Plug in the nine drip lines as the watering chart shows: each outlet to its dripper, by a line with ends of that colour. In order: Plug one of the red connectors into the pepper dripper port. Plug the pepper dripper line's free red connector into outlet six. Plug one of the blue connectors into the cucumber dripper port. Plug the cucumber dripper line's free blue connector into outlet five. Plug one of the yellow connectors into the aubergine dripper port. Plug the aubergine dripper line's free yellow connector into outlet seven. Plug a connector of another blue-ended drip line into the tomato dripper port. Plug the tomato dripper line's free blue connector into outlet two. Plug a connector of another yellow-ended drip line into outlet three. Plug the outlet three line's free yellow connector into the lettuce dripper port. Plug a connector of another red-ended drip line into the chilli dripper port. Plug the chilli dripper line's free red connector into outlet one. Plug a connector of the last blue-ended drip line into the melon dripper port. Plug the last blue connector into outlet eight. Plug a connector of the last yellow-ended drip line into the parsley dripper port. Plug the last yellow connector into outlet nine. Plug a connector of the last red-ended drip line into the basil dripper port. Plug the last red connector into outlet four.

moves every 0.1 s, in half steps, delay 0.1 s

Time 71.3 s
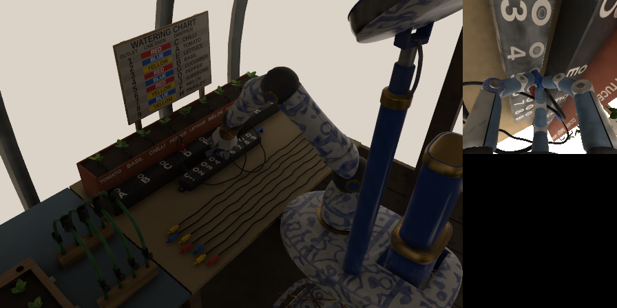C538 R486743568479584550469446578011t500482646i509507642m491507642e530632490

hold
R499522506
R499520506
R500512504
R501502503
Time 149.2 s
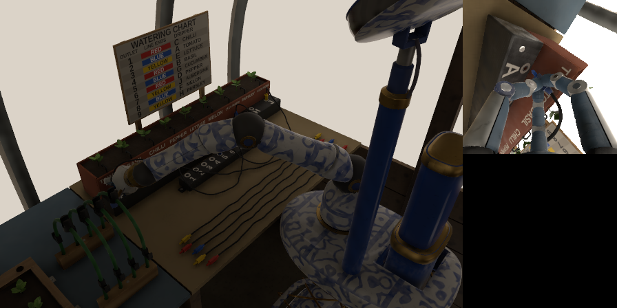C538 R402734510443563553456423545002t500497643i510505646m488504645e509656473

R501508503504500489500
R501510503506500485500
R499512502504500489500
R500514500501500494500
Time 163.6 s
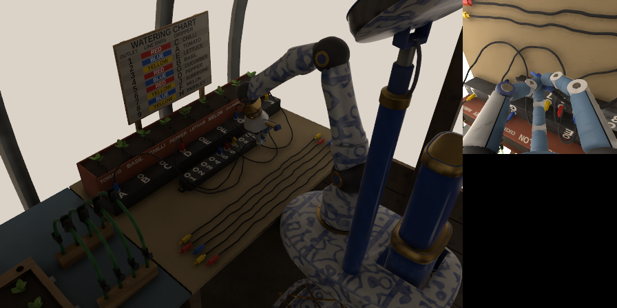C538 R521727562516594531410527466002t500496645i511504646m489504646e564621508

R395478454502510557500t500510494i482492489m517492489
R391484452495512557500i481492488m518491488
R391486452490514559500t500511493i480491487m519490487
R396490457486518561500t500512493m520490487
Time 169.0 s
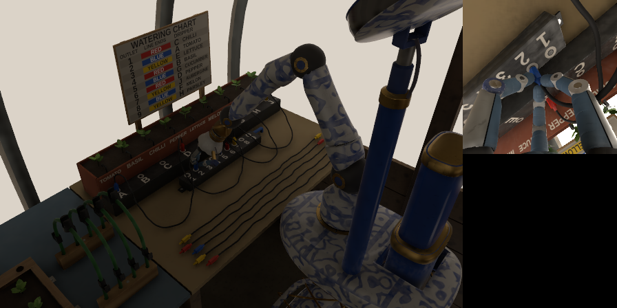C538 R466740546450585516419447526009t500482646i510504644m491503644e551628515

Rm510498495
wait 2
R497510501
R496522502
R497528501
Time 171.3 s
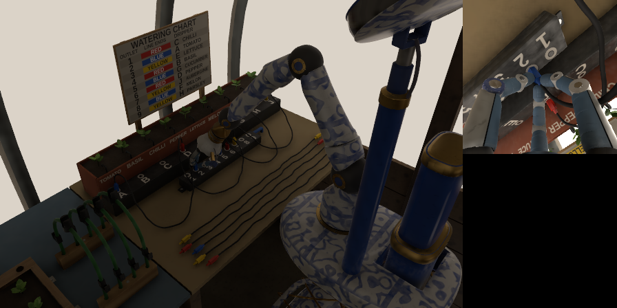C538 R465741546450585516419447526010t500482646i510503644m491503644e549629515

Rt500498500i507507503m491507503
R500500500t500493500i514512503m484512503
R500502500t500488500i520515502m478516502
R503504499i519513500m487508500
R505502498i514509500m495502500
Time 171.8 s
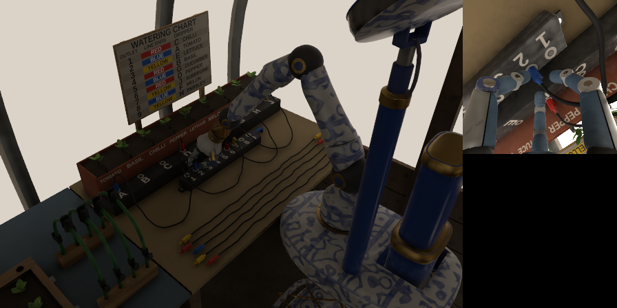C538 R465741546450585516419447526040t500473646i524515647m475515647e549629515

R509498496
R516492493i504502500
R527482488497504501500i501500500
R538476482496510500500i498498500m501500500
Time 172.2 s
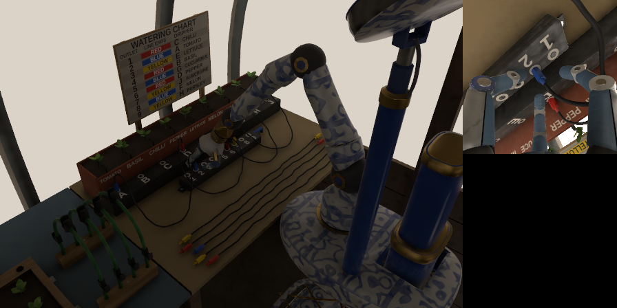C538 R468740545450585516419447526051t500470646i534521647m473515647e551628515

R538468473491520500500i496497500
R532464463484530500500i494496500
R522462457473542499500i494496500
R512462454464552498500i495497500
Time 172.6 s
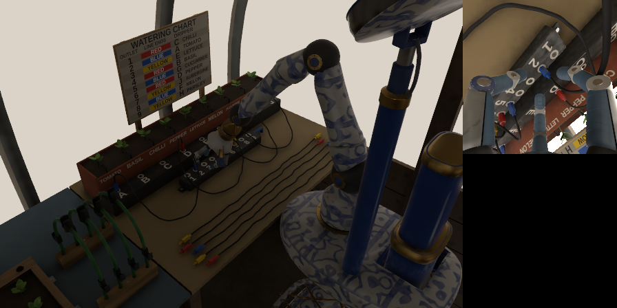C538 R476733538453586517426450546048t500470646i530518646m474515647e558622506

R505462450462554499500i497498500
R502466448460554498500
R497478448458554497500
R493490448457552499500
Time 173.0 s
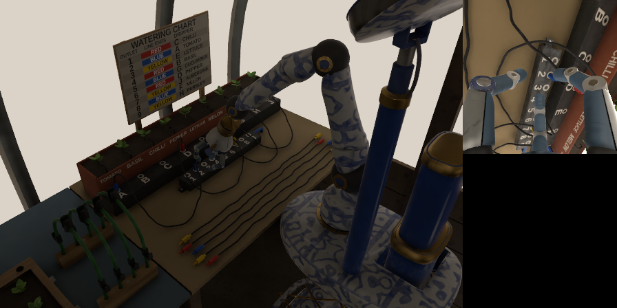C538 R477725527460591509454471584045t500470646i526515646m474515647e561618497

R489502446455548498500
R488514445454544497500
R483520444455542495500
R483522444454542492500
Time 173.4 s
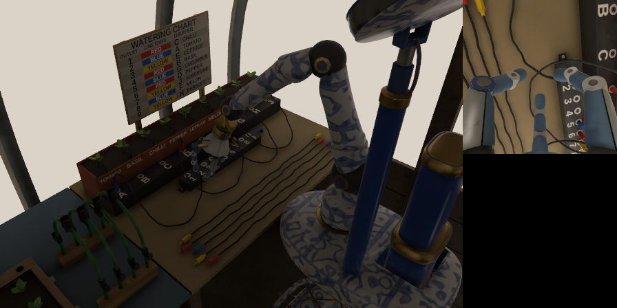C538 R475727514462592492489504599044t500470646i526515646m474515647e559618496

R483522444452540491500
R483524444453536489500
R483524444455536486500
R484524443454536483500
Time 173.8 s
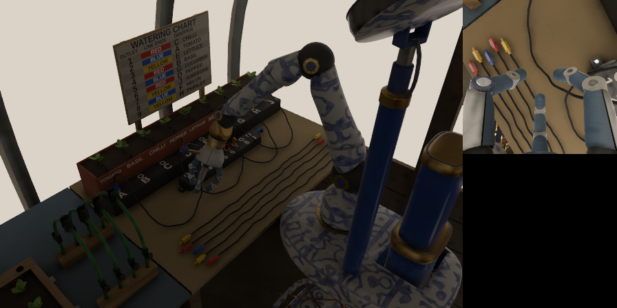C538 R471732501464589471520538590044t500470646i526515646m474515647e553622502

R484524443455536482500
R483526444460534482500
R483532440467530481500
R483538440473526482500
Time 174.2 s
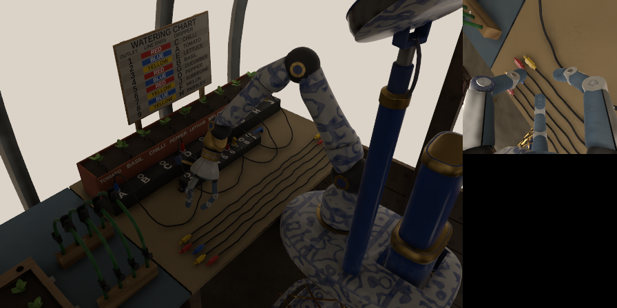C538 R467737487466581453549558565044t500470646i526515646m474515647e546627507

R486540444480518486500
R488538452487512490500e470530517
R490528465493506496500
R494518478497504498500
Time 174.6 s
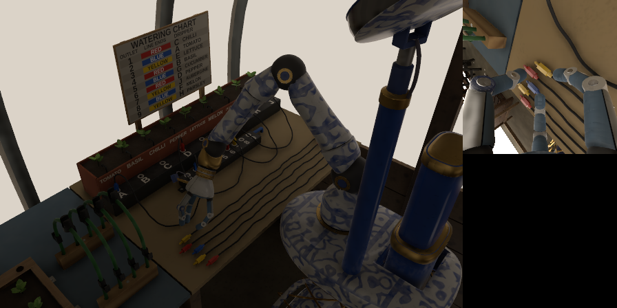C538 R464746475468578446562560550044t500470646i526515646m474515647e537634510

R499510490
hold
R500498500
R500498500
R498500499t500502500i498499500m503498500
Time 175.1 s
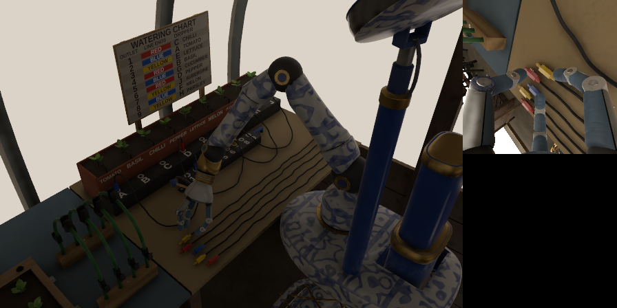C538 R464747473468578446563560548044t500470646i526515646m474515647e535636511

R494506494500496500500t500505500i496498500m505497500
R490514490500494500500
R487522490500494500500t500505500i496498500m505497500
R489526491500494500500t500505500i496497500m505497500
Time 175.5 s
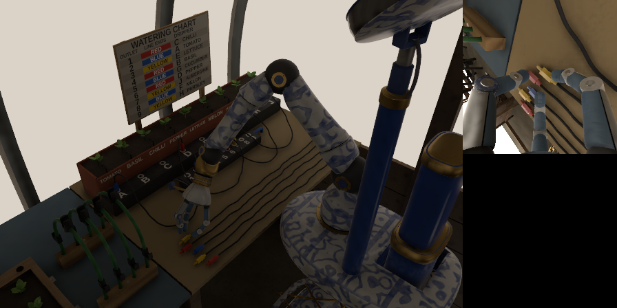C538 R462750472470578445562560550036t500474646i523514646m478513647e533638511

R494524494t500505500i496497500m505497500
R498516499t500505500i496497500m505497500
R500508500t500505500i496498500m505497500
Rt500505500i496499500m505497499
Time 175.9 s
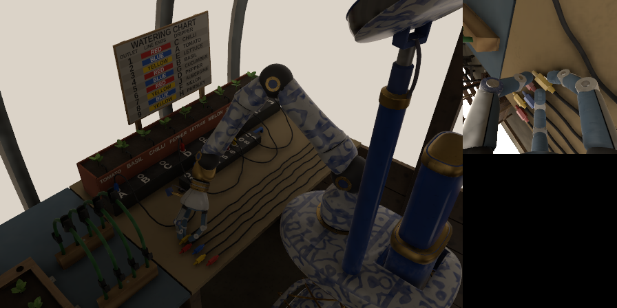C538 R461754471471577444561560552023t500480646i518509646m484510647e530642512

Rt500505500i496499501m505497500
Rt500505500m505497500
Rt500505500i499500500m502499500
Rt500505500i501501500m500500499
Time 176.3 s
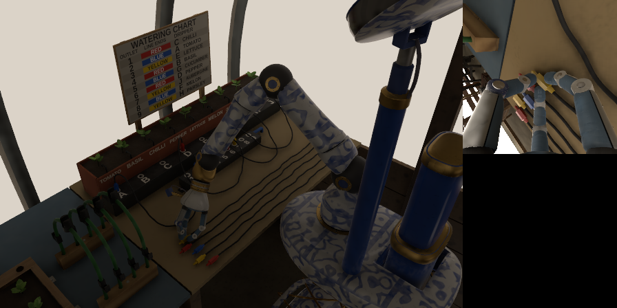C538 R461754471471578444561560552013t500486646i515507647m488507647e529642512

R500500500t500505500
Rt500505500
Rt500505500
Rt500502499i496499499m504498499
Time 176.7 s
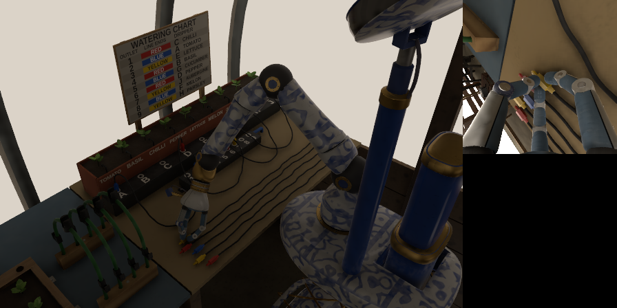C538 R461754471471578444561560552010t500492647i515508646m487507647e529642512

Rt500504497i492496497m508496497
Rt500505497i491496497
Ri493497497
Ri495499498m506497497
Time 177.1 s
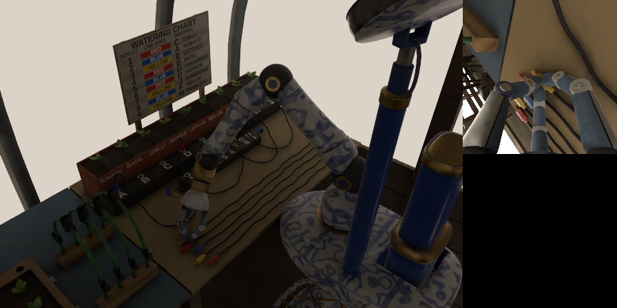C538 R461754471471577444561560552004t500494646i512505646m490505646e529642512

R500496500
R500488500
R498476503503496502500i495499497m507497496
R495460509510490506500t500503498i493498497m509496495
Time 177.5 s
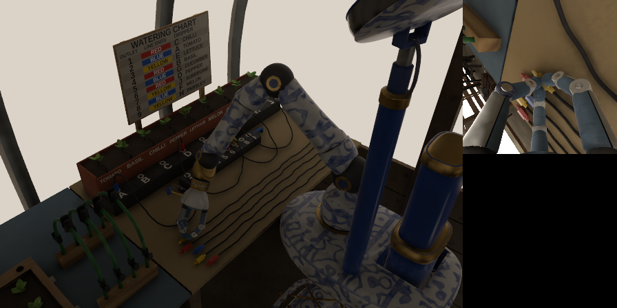C538 R461752471471578444561560552004t500495645i512505646m490505646e530641512

R491448516519480511500t500505497i492497496m510495494
R485440526531472518500t500506497i491497496m511495494
R482434536542466524500t500506497i489496495m512494494
R479432541549462530500t500507497i488495494m512494493
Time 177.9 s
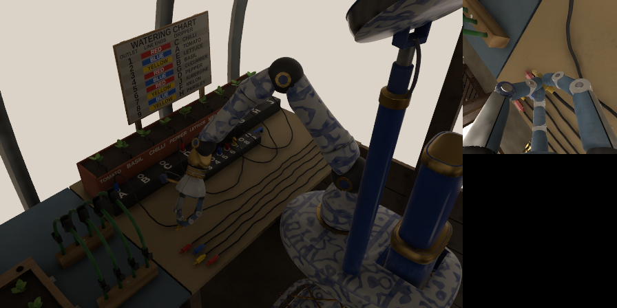C538 R458741476470584455543554572003t500496645i512506646m490505646e535633504

R480436544555462533500t500507496i487494493m513493492
R484440548556466534500t500508495i486493492m515493491
R495448557555472533500i485493491m516492490
R510458568553476532500t500509494i485492490m517492489
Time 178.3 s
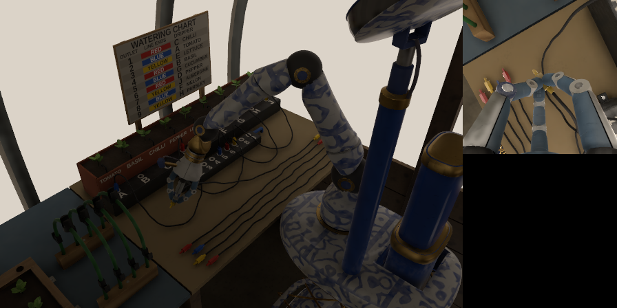C538 R454727487457588481509525596002t500497644i512506646m490504646e544624494

R527472582552482530500t500509494i484491490m518491489
R542484593551486524500t500510494i483491489m519491488
R549492599550488517500t500511493i482490488m520490487
R554496604550492512500i481490487m521490486
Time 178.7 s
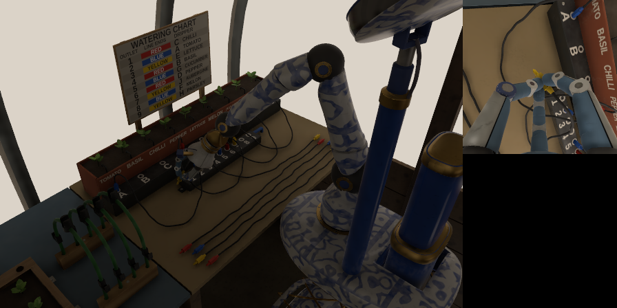C538 R460721507440580507494486599002t500498644i512506646m490504646e557618491

R555496605550492505500
R555494605551490499500
R552498603551488495500
R546506597549486491500
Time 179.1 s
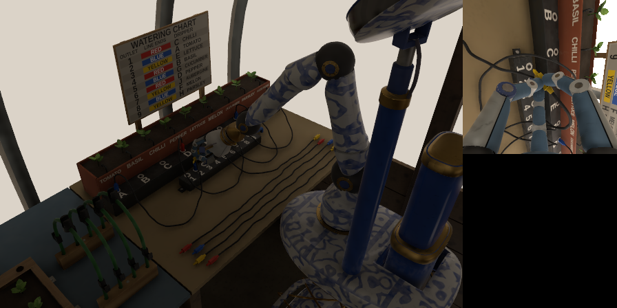C538 R472720530435570531487450585002t500498644i512506646m490504646e562616489

R534520586549484486500
R519536568546482484500
R504552546539480483500
R490564529535478483500
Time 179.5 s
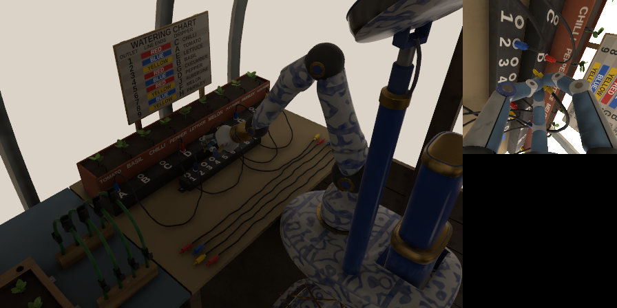C538 R478725548436562545470426560002t500498644i512506646m490504646e557618492

R485566519529480485500
R484558512521484487500
R489542507513488489500
R495524504507492492500
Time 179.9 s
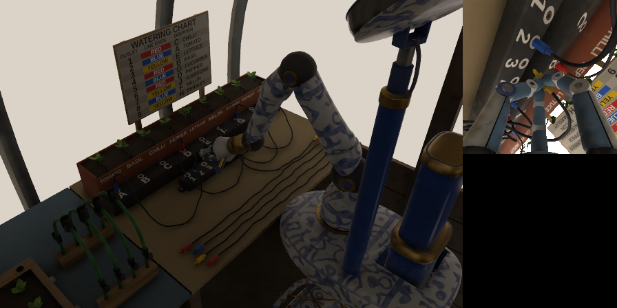C538 R475738552436560548454420539002t500498644i512506646m490504646e542626498

R499512502503496495500
hold
hold
hold
R500500500500500496500
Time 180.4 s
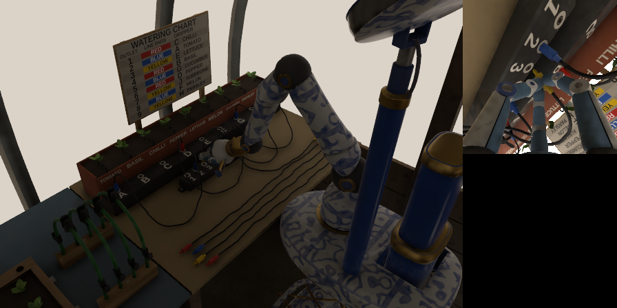C538 R474741552437561548451421536002t500498644i512506646m490504646e539628499

R500502500502500492500
R499504502502500488500
R499504502503500486500
R500508500501500489500t500511493
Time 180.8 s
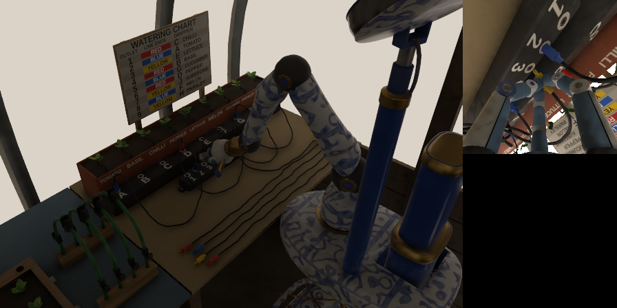C538 R474741552440564548446424535002t500498644i512506646m490504646e538628497

R500510500
R500514500501502498500
R501514498
R501512498
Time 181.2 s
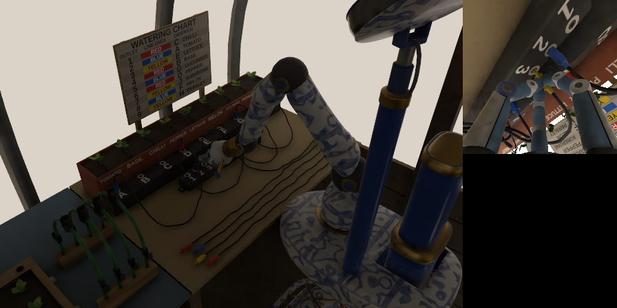C538 R474743552444567549442426535001t500498643i512506646m490504646e536629496

R500512500
hold
R500506500
hold
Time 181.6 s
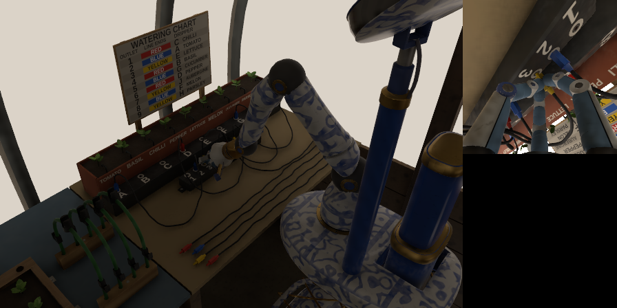C538 R474745552444566550443426534001t500499643i512506646m490505646e534630496

hold
R500502500t500507495i483490488m518490487
R500498500498500499500t500498500i491495495m509496494
R500494500493500496500t500487503i500501500m499502499
R502488501489500491500t500484503i504503501m495505501
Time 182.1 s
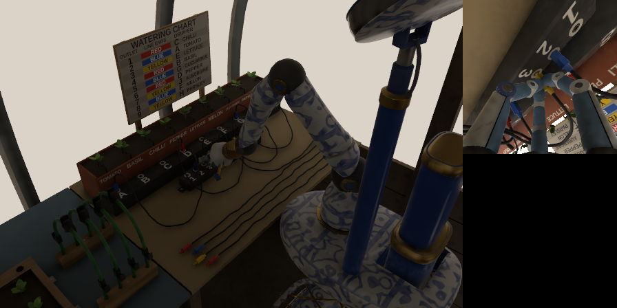C538 R474745552444567549442426535002t500498643i512505645m490504646e535630496

R501476503480502486500i504505501m494506501
R495466504475502483500i504504501
R493476508476502482500i502502501m498501501
R492490509479502484500
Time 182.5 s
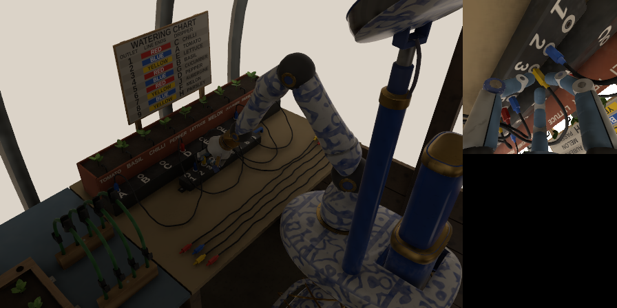C538 R474741552451578540436437545020t500483646i515509646m484509646e542626497

R494498506487500490500i500499500m501500500
hold
hold
R498500499
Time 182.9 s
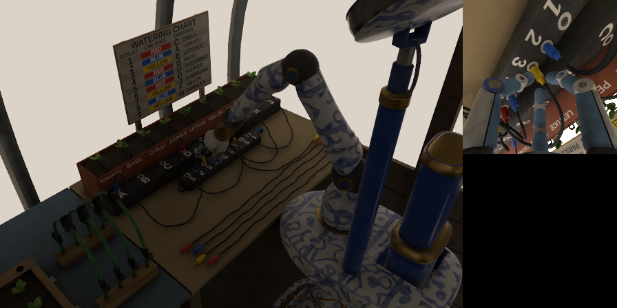C538 R473739553458585532432447551021t500482646i516509647m484509647e544626501

Ri495498500m504497500
Ri490495495m510494495
Ri490494495m510494495
Ri490494494m510494494
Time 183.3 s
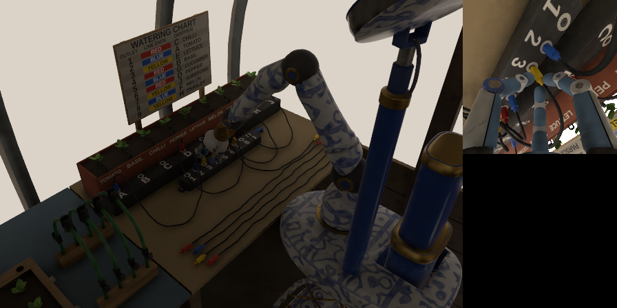C538 R473740553458585532432447551012t500482646i510506645m490506645e544626501

Ri490495494m510495494
hold
Ri490498495
Rm509498495
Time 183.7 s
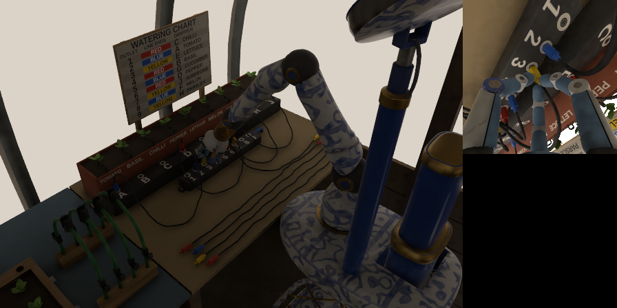C538 R473739553458585532432447551008t500482646i509503643m492503643e544626501

Ri491499495
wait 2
R500510500
R497522501
R498528499
R501530498
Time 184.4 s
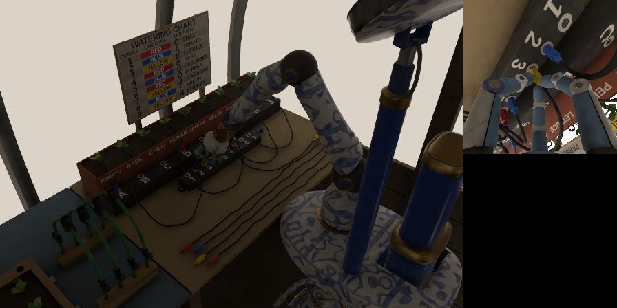C538 R473741553457584532433446551009t500482646i509505642m491504643e543627502

R501528498
R501528498i494497498m506498498
R499526502i494496497
R496526502
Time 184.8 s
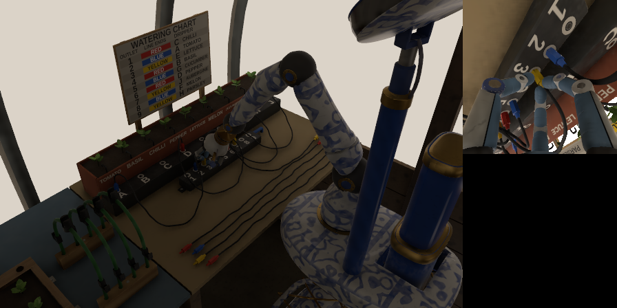C538 R473743553457584533433445550011t500482646i509508642m491507642e541628502

R495526504
hold
R494524503
hold
R495514504
R496504502
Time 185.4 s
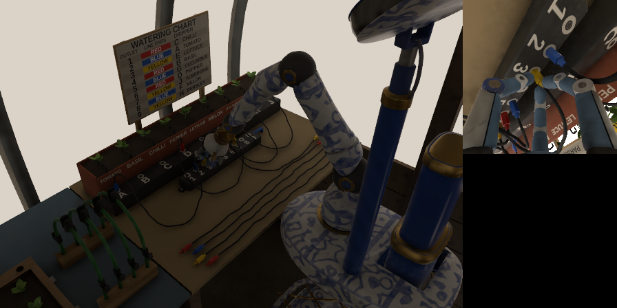C538 R473743553457584533433446550011t500482646i510507641m492506641e541628502

R497494501
R499488502
R499490502i494498498
Ri495499498m505500498
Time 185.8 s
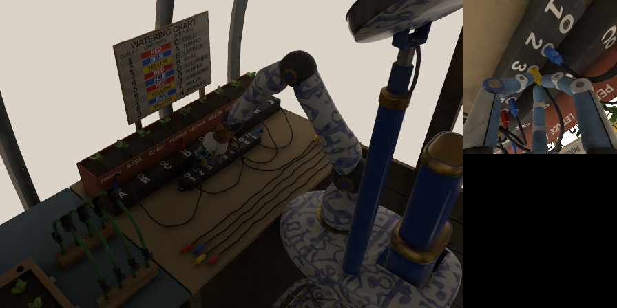C538 R472741553458585532432447551009t500482646i510504642m492503643e542627502

hold
hold
Rm505500498
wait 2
R501496498
hold
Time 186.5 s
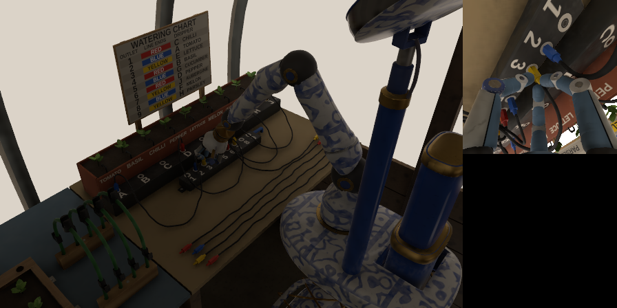C538 R472741553458585532432447551009t500482646i510503643m492502643e543627501

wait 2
R502500501t500495500i512510504m486511504
R502502501t500489501i519515505m478516504
R501504498t500489500i522517504m476517503
R504504498i511507501m489507501
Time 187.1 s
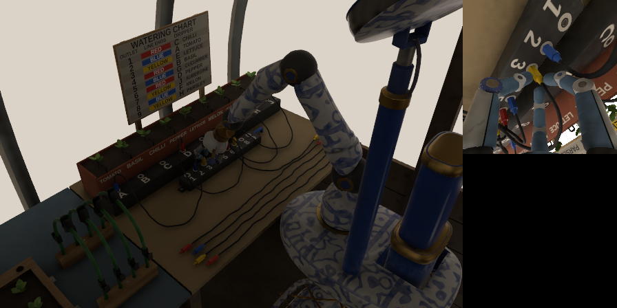C538 R472741553458585532432447551026t500477646i518510646m483510646e543627502

R508498493t500497500i505503500m499500500
R516490488i502500500
R527480481501498498500i502499500
R541472477503494495500i501499500
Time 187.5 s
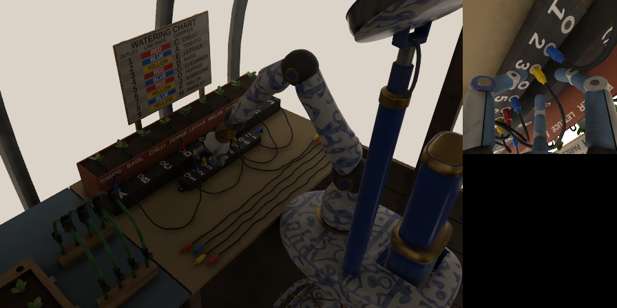C538 R474740552458585532432447551047t500470647i528518647m473516647e544626500

R558460482507486488500i500498500
R572452490509476480500i498498500
R584450502511468469500i497499500
R593454518514462460500i498499500
